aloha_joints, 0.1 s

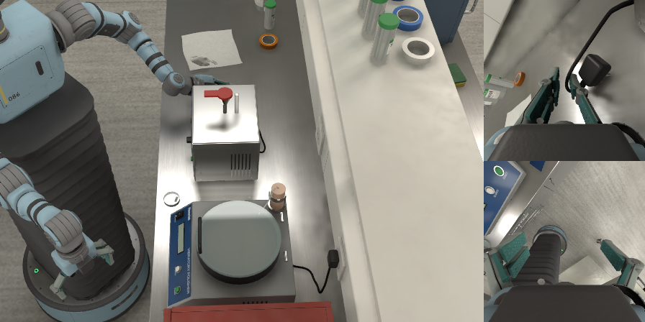R joints 70 0 45 0 -115 0, 553 -212 226, 0 0 -100, 0 -100 0, 120. L joints -28 46 96 -27 -61 57, 270 609 42, 39 80 -46, 48 -60 -64, 18. Torso joints 488. Camera 1223 -424 1505, -40 45 -80, 74 68 2
[-0.488, 0.800, 1.673, -0.468, -1.069, 1.001, 0.15, 1.218, 0.000, 0.788, 0.000, -2.008, 0.001, 1.00, 0.488]

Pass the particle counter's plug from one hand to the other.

[-0.512, 0.835, 1.696, -0.437, -1.082, 1.133, 0.15, 1.217, -0.001, 0.791, 0.000, -2.009, 0.001, 1.00, 0.488]
